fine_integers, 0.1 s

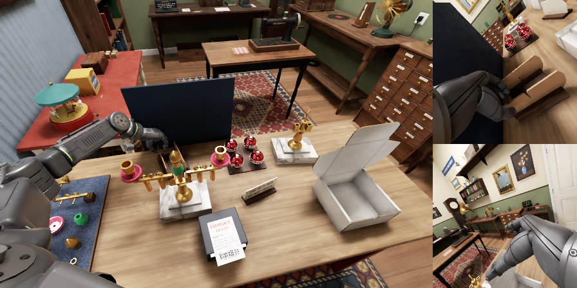R 459 -307 503, 76 49 -42, 59 -79 14, 81, tips 13 -10 103, 18 89 104, 3 90 105, -11 90 102, -24 88 86. L 563 406 70, 5 -6 -100, -75 65 -8, 26, tips 13 -19 104, 20 -59 105, 5 -58 105, -9 -34 56, -18 -33 50. Base. Head 18 46. Camera 130 25 649, 66 21 -72, 31 -95 0
45890,-30733,50273,-23084,-8863,-15517,8060,1253,-1034,10329,1775,8899,10427,330,8962,10528,-1055,8990,10218,-2365,8785,8576,56312,40630,6991,-12898,28336,-1172,2600,1279,-1949,10444,1989,-5857,10514,535,-5762,10537,-853,-3405,5576,-1762,-3315,4976,0,0,0,3145,8023

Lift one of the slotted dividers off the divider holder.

45853,-30734,50287,-23073,-8858,-15534,8060,1252,-1034,10329,1776,8898,10428,330,8961,10529,-1056,8989,10218,-2365,8784,8576,56297,40578,5690,-12896,28315,-1135,1863,1279,-2348,10444,1989,-5459,10515,535,-5265,10537,-858,-3411,5594,-1817,-3308,4938,-3,-23,0,3142,8024
